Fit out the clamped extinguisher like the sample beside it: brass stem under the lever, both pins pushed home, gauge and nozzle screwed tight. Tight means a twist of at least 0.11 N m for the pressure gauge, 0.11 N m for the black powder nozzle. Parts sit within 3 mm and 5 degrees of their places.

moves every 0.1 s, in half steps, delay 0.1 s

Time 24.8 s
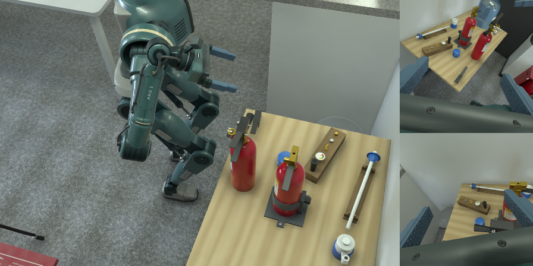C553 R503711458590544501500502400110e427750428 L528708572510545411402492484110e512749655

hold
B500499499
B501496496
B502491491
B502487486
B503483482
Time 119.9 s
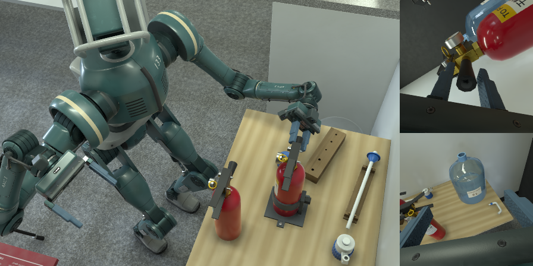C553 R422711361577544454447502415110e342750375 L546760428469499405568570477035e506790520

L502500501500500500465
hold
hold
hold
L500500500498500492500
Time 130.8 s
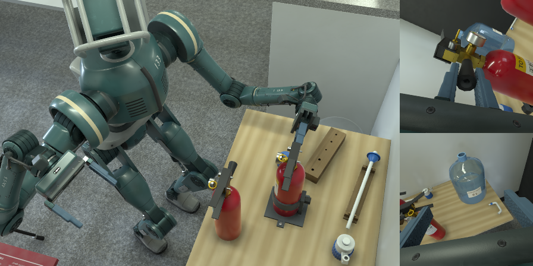C553 R422711361577544454447502415110e342750375 L546760428468498405500600498024e502792512

L501500503494500472500
hold
hold
L501500503502500501511
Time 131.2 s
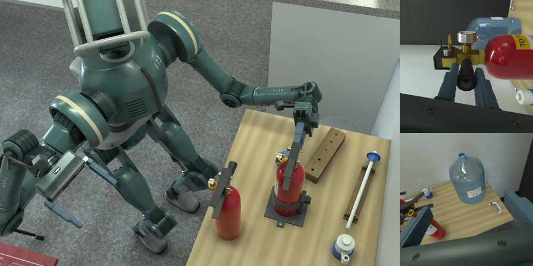C553 R422711361577544454447502415110e342750375 L546760428468499405520598492024e503792512

hold
hold
hold
L500500500503500507500
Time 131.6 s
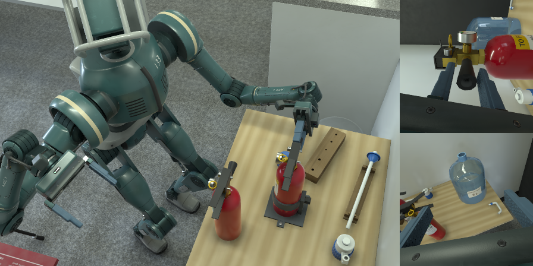C553 R422711361577544454447502415110e342750375 L546760429468499405520598492035e503792512

L500500500516500541500e499502497
L500500500528500579500
L500500500532500601500
L500500500535500605500
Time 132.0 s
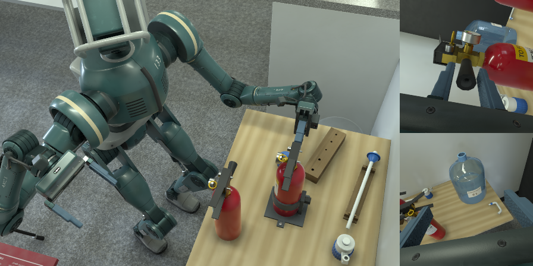C553 R422711361577544454447502415110e342750375 L546760428468500405483598505035e503792513

L500500500536500606500e499498502
L500500500533500600500
L498500499521500563500
L500502500508500524500
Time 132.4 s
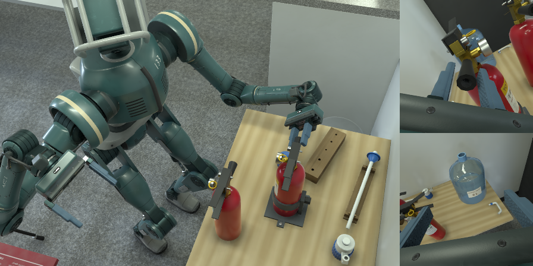C553 R422711361577544454447502415110e342750375 L546760428468499405423559525035e503792513

L500500500
hold
L500500500500500500465
hold
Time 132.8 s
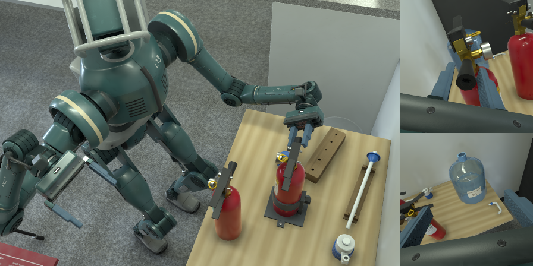C553 R422711361577544454447502415110e342750375 L546760428468499405421555526031e503792513

hold
hold
L500500500497500493500
L500500500488500464500
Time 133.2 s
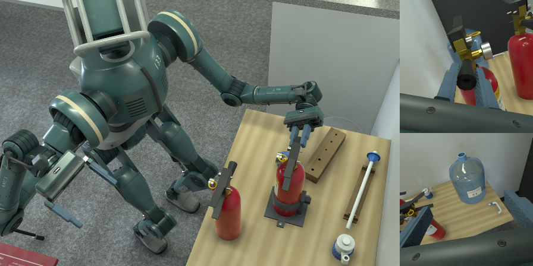C553 R422711361577544454447502415110e342750375 L546760428468499405422557526024e503792513

L500500500476500430500e496502495
L500500500472500411500
L500500500470500410500
L500500500475500417500
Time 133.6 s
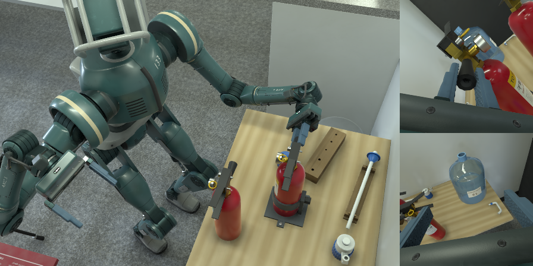C553 R422711361577544454447502415110e342750375 L546760428468499405465593511024e503792513

L500500500478500427500e499500494
L500500500478500431500
L500500500479500437500
L500500500486500458500
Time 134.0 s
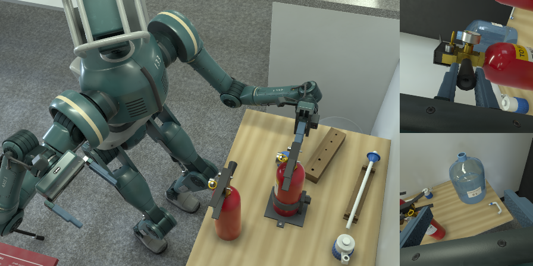C553 R422711361577544454447502415110e342750375 L546760428468499405511599495025e503792512

L500500500494500480500
hold
hold
L500500500499500497511
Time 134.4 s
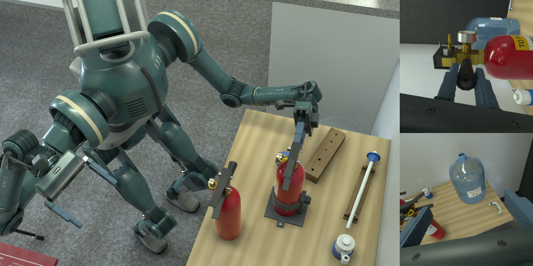C553 R422711361577544454447502415110e342750375 L546760428468500405519598493024e503792512

hold
hold
hold
L501500506
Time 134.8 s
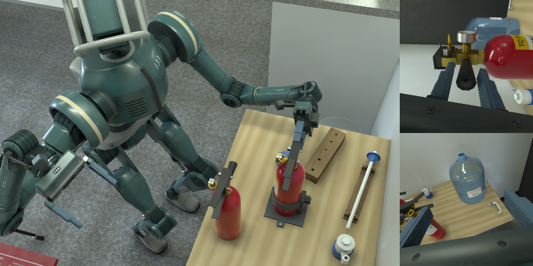C553 R422711361577544454447502415110e342750375 L546760428468500405520598493035e503792512

L510500533
L518500561
L513502565505498510500
L501504550512498522500
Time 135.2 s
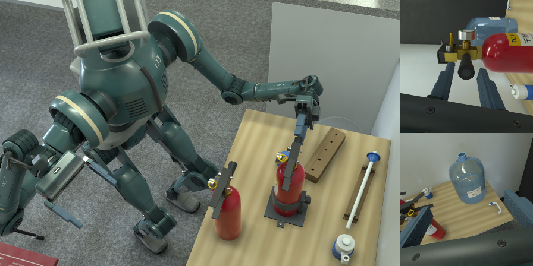C553 R422711361577544454447502415110e342750375 L549760438469500405518598494035e503792518

L483510537515498529500e483514527
L471514531517496532500e474520526
L461518527516496534500
L457520527517496532500
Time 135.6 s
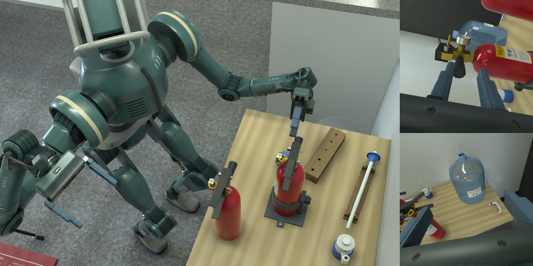C553 R422711361577544454447502415110e342750375 L543763445471505404495600506035e499796525

L452524524517498532500
L448528519519498533508
L444530514518498535500
L442532508517496532525e451518521
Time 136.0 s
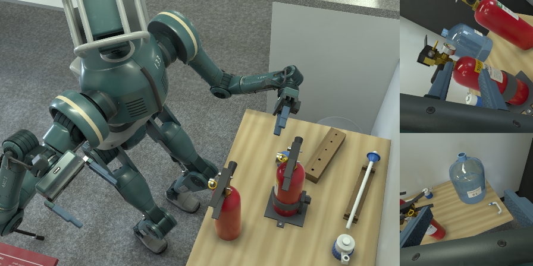C553 R422711361577544454447502415110e342750375 L533769449471510405471594519043e490800532

L445532500517496532500
L445534493517496532539
L448536485516498534500
L449536479516498534540
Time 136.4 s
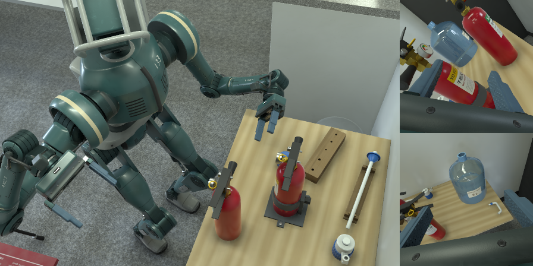C553 R422711361577544454447502415110e342750375 L521776448471515406449581529079e481803535

L452534471517498532500
L454534464519496533500
L459534457519496533500e476510478
L464534453517496532500
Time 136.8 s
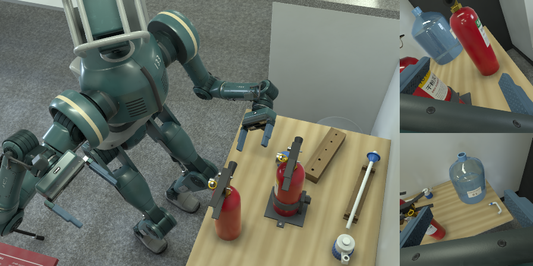C553 R422711361577544454447502415110e342750375 L512783441469520407431562537110e475805533

L468532446517498532500
L470530443517498532500
L472528439517496532500
L476526437517496532500e492500452
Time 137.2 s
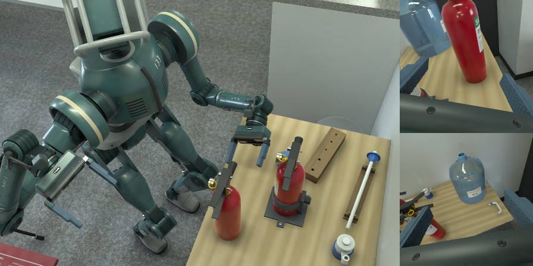C553 R422711361577544454447502415110e342750375 L505789429465523409418539541110e473806526

L479524437517496532500e495498449
L481522440517496532500e498496451
L481520448518496531500e499496457
L483516456516496527500
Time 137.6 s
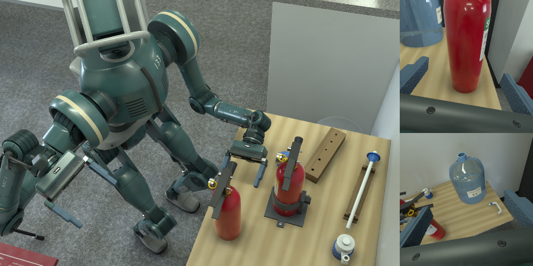C553 R422711361577544454447502415110e342750375 L501794417462526411410513543110e472805516

L489510469511498519500
L493506481507498514500
hold
hold
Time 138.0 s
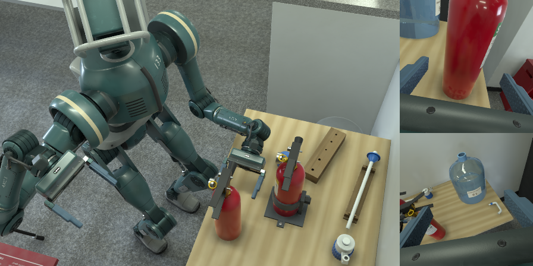C553 R422711361577544454447502415110e342750375 L499796412460527413409500542110e472805512

hold
hold
hold
L502500501
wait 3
L486510467
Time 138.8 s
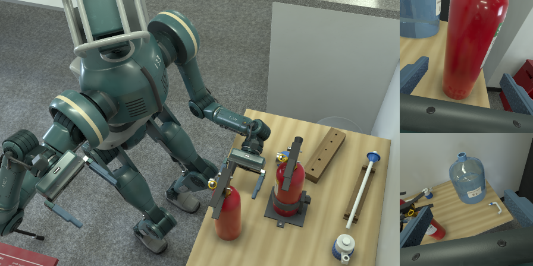C553 R422711361577544454447502415110e342750375 L499796412460527412409501542110e472805512

L472520437
L465522425e501492465
L468520432e507492471
L475518443e506492473
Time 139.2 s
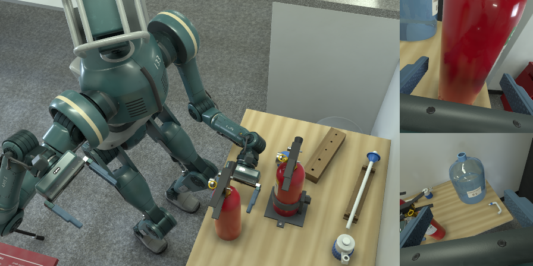C553 R422711361577544454447502415110e342750375 L492800397460527413409500542110e472803506

L480514457e506494480
L489508476e508496491
hold
hold
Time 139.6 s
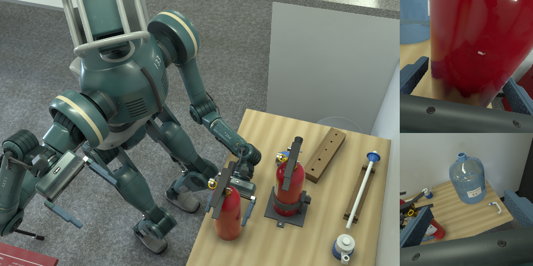C553 R422711361577544454447502415110e342750375 L490802392460527413409500542110e473803503

L502500501500500500460
L502500501502500501460
L500500500500500500460
L500500500500500500460
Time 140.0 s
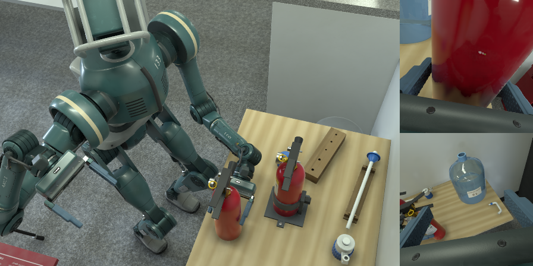C553 R422711361577544454447502415110e342750375 L491802392460527412409500542085e473802503

L499500502500500500460
L497500501500500500490
L497500501500500500490
L497498501500500500490
L499496502
L499490502
L499484502
L497480501
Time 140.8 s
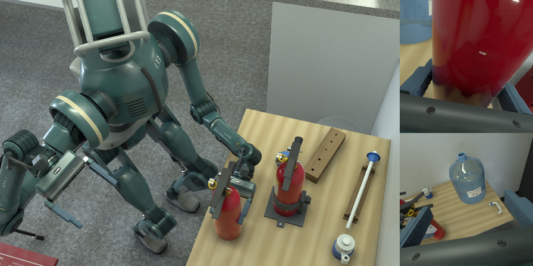C553 R422711361577545454447502415110e342750375 L491802393460528413409500541085e474803503

L498476499
L500474500
hold
L501480503
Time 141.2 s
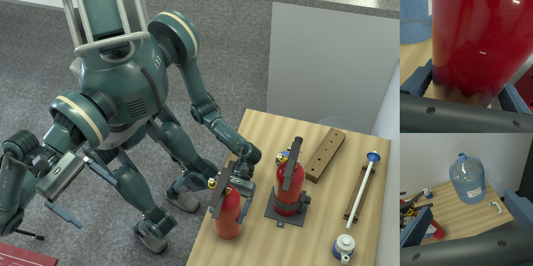C553 R422711360577545454447502415110e342750375 L490800393460529413409500542085e474802503

hold
hold
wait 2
L497490501
L497488501
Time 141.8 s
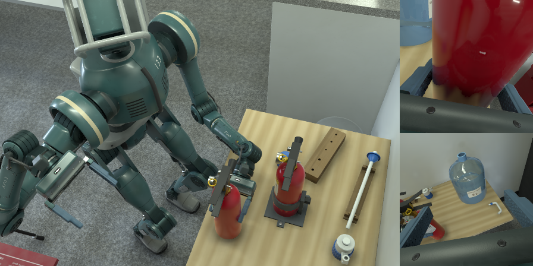C553 R422711361577545454447502415110e342750375 L491799393460528413409500542085e474802503

hold
hold
hold
L509490527
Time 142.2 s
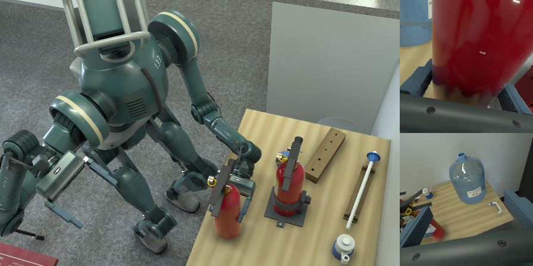C553 R422711361577545454447502415110e342750375 L490799392460528413409500542085e474802503

L516490553
L524492570e499512547
L524492570
L524492570
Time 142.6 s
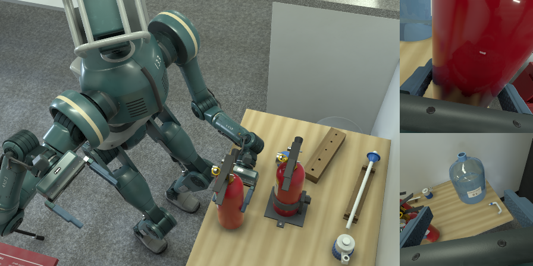C553 R422711361577545454447502415110e342750375 L495799406460528413409500542085e474804512

L523492572
L523490572
L523492572e500504548
L524492570e498502544
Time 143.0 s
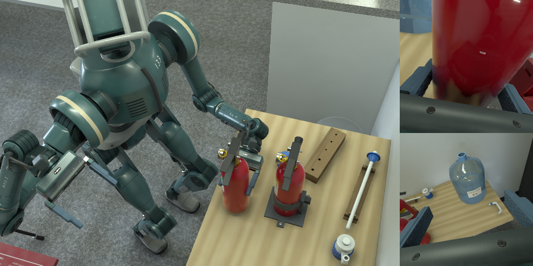C553 R422711361577545454447502415110e342750375 L499798419460528413409500542085e475805522

L524494570
L523492572
L522494569499500502500
L516502553
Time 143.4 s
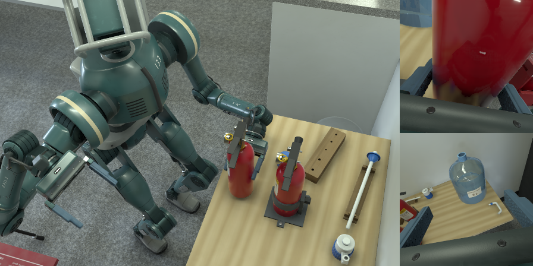C553 R422711361577545454447502415110e342750375 L504798433460527413409500542085e475805532

L511512535
L504512517
L503508507
L499500502
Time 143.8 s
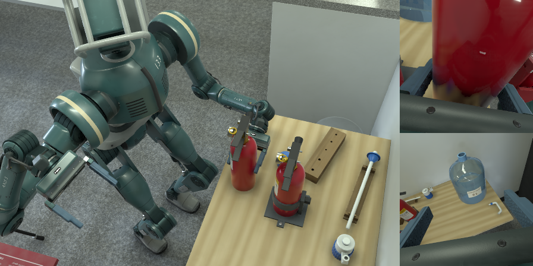C553 R422711361577545454447502415110e342750375 L506802437460527413409500542085e475805536

hold
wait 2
L499504502500500500525
hold
L501504503
